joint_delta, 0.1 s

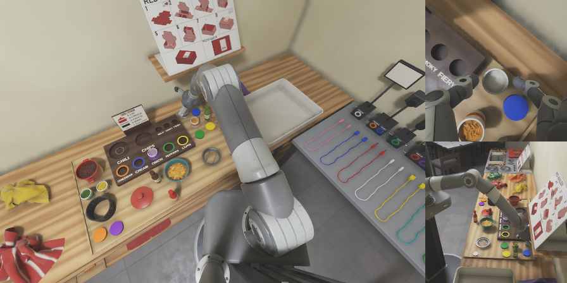R joints -25 67 -6 68 38 41 -7, 734 369 76, 15 44 -88, 95 -32 0, 61, tips 0 -43 176, 30 125 157, 0 41 178, -30 125 157. Torso joints 870. Base. Camera 7 159 923, 51 2 -86, 4 -100 0

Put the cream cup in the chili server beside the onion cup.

R503512505494505492496499t500502500i500501499m500498500r500501499 B500500500
